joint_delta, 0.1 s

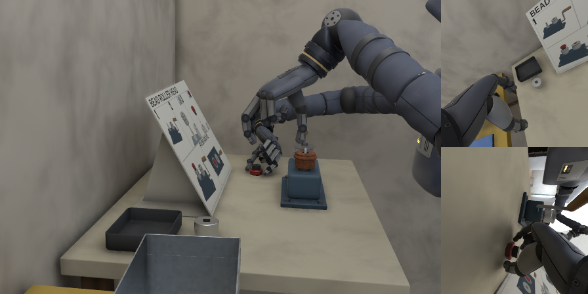R joints 73 62 -81 87 142 -72 -150, 526 -224 815, 47 61 -64, -79 61 0, 31, tips 15 15 124, 15 79 126, 6 44 74, -10 40 66, -21 39 60. L joints 101 68 -67 121 78 -98 57, 471 298 1023, 0 0 -100, -99 -15 0, 72, tips 15 -3 124, 24 -90 125, 6 -91 125, -10 -40 66, -21 -39 59. Torso joints 539. Camera 465 1237 1215, 11 -97 -22, -99 -12 2

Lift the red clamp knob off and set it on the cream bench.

R498499499499500501498503t500498500i500501500m500500500r500500500l501500500 L500500500500500500500501t500500500i500500500m500500500r500500500l500500500
